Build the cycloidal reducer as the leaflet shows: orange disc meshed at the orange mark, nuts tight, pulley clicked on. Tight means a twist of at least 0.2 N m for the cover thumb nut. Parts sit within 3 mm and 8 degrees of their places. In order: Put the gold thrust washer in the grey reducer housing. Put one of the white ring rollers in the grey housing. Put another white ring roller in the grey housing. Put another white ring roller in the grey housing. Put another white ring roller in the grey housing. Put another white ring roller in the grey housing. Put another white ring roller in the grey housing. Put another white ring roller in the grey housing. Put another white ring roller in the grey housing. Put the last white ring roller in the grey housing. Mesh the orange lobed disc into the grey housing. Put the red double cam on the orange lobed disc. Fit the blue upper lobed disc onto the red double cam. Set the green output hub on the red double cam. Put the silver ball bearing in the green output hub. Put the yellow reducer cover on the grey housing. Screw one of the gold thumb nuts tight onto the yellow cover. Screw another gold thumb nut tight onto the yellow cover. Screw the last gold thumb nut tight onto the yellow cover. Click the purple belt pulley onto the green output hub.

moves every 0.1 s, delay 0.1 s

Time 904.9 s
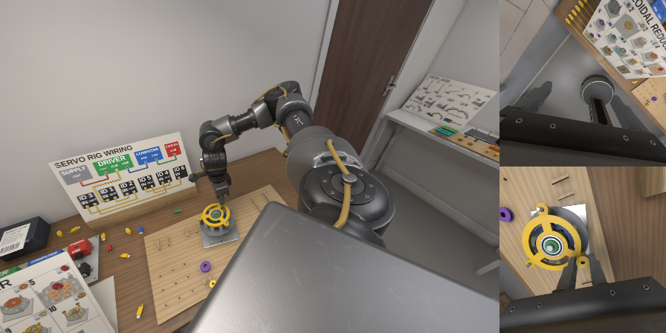C542 R471660374500600500492500600023e524564382 L354582208500600500549500587110e385508155 E440542

R501500499500564500500
R501500499499564500500e501501500
R501500498499563500500
R501500498500563500500
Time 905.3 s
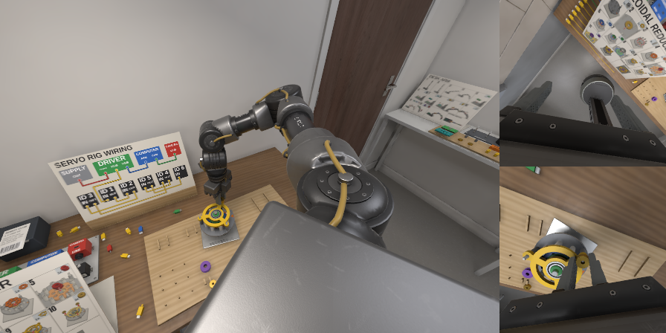C542 R471660374500600500565500576023e525565382 L354582208500600500549500587110e385508155 E440542

R500500498499563500500
R500500498499563500500
R500500498500564500500
R500500498500564500500
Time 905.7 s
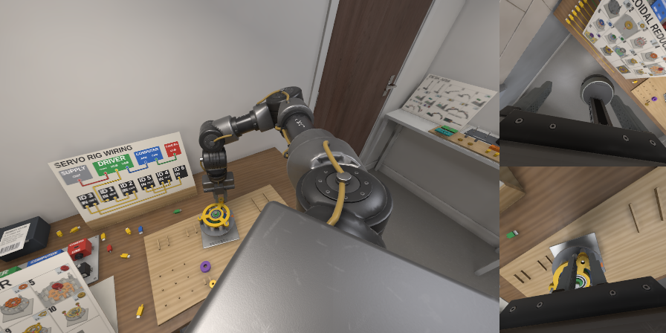C542 R471660374500600500600500498023e525567382 L354582208500600500549500587110e385508155 E440542

R500500498499563500500e501502500
R500500498499563500500
R500500498500564500500
R500500498500564500500
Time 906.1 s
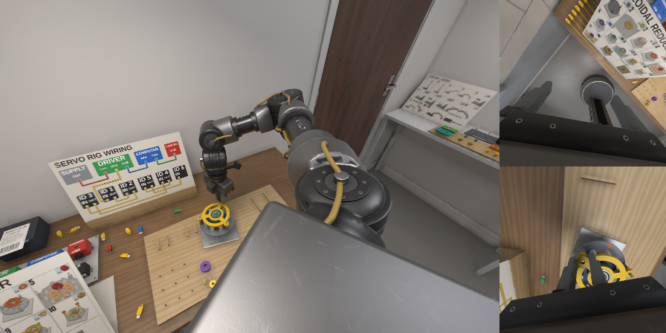C542 R471660374500600500551500414023e526568382 L354582208500600500549500587110e385508155 E440542

R499500498499563500500e501501500
R499500498500563500500
R499500499500563500500
R499500499500564500500
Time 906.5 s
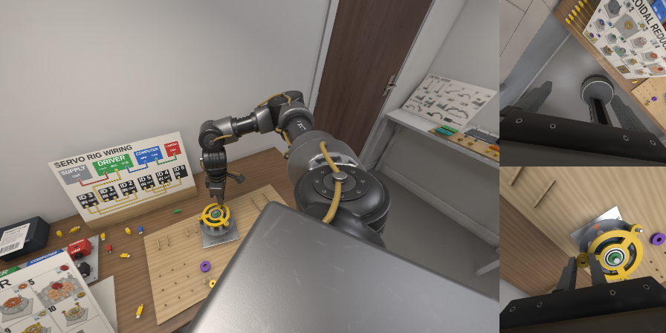C542 R471660374500600500477500403023e526569382 L354582208500600500549500587110e385508155 E440542

R499500499500560500500
R499500499500539501500
hold
hold
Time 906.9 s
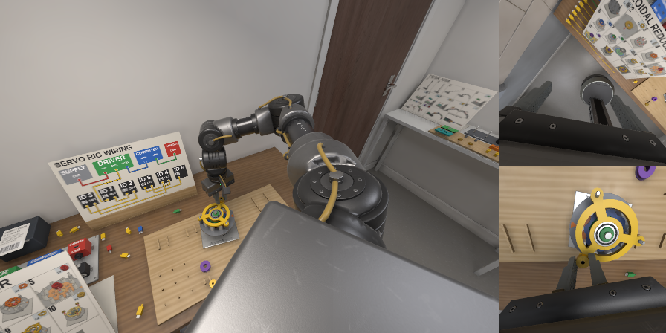C542 R471660374500600500421500438023e527571381 L354582208500600500549500587110e385508155 E440542

R500500499500500500500
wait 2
R500500499500499500515
R500500499500499500508
hold
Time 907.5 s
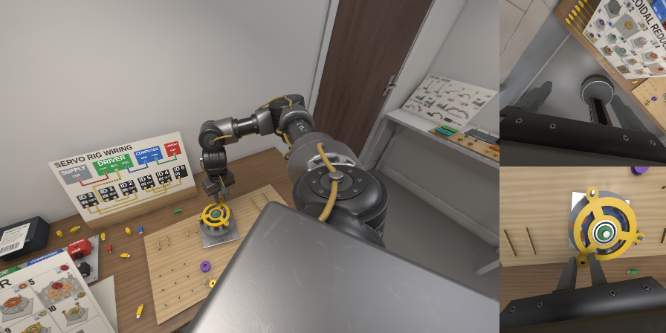C542 R471660374500600500421500439033e526571381 L354582208500600500549500587110e385508155 E440542

R500500500500500500500
R500500500500487500500
R500500500500463500500e498496500
R500500500500444500500
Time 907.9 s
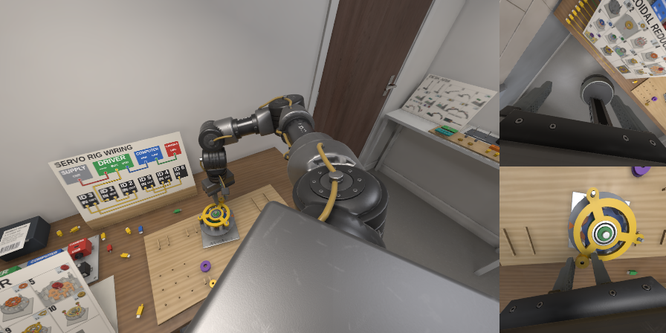C542 R471660374500600500429500429031e526571381 L354582208500600500549500587110e385508155 E440542

R500500500500438500500
R500500500500436500500
R500499500500436500500e499494501
R500500500500436500500
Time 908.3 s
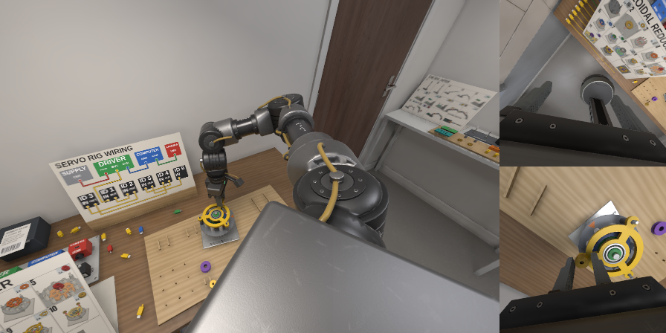C542 R471661374500600500507500400031e526570382 L354583208500600500549500587110e385509155 E440542

R500500500500436500500
R500500500500436500500
R500499500500437500500
R500500500500438500500e500493501
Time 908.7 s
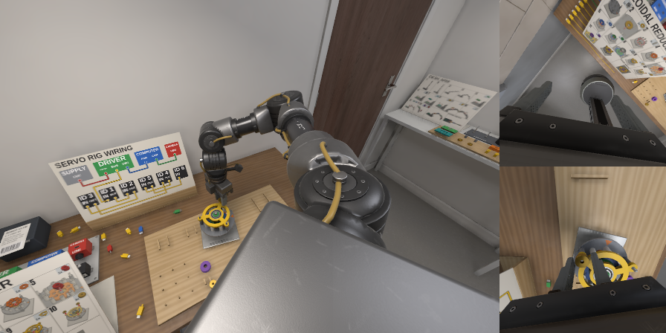C542 R471661374500600500582500443031e526569382 L354582208500600500549500587110e385509155 E440542

R500500500500436500500
R500500500500437500500
R501500500500436500500
R500500500500436500500
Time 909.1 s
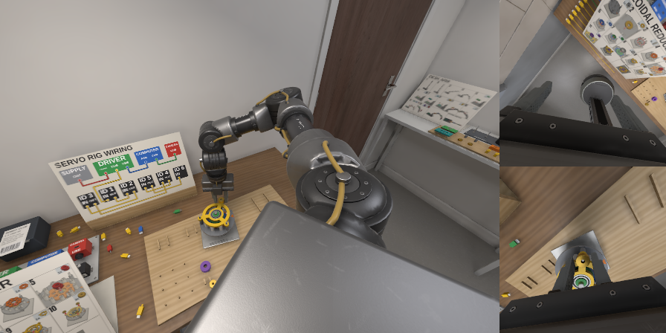C542 R471661374500600500596500528031e525566382 L354582208500600500549500587110e385509155 E440542

R500499500500436500500e498495500
R500499500500437500500
R500500500500437501500
R500501500500437500500
